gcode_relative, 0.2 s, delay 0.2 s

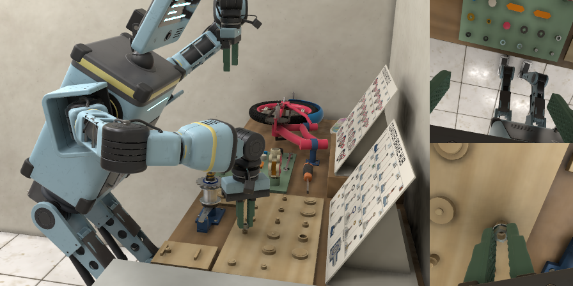R 503 -279 40, 0 0 -100, -87 -50 0, 14. L 354 213 354, 0 0 -100, 0 -100 0, 110. Base. Camera 715 -1389 627, -24 92 -32, 97 25 -1

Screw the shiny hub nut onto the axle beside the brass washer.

T1 G91 G1 X-12.4 Y9.6 Z21.8 A0.1 B-0.2 C10.1 S0.4
